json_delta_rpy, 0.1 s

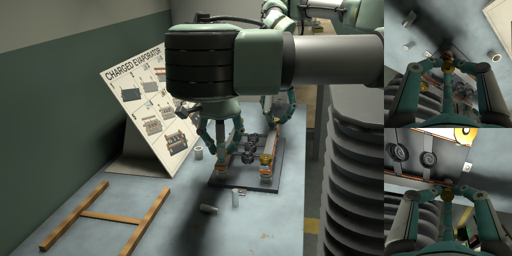R 342 -146 927, 0 0 -100, -29 -96 0, 22, tips 0 -21 146, 16 9 145, -16 9 146. L 442 65 931, 0 0 -100, 96 -29 0, 22, tips 0 19 146, 17 -9 145, -17 -10 146. Base. Camera 272 738 1289, 31 -87 -39, -95 -30 -8

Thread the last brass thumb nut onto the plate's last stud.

{"right": {"grip": 0.05}, "left": {"grip": 0.05}}
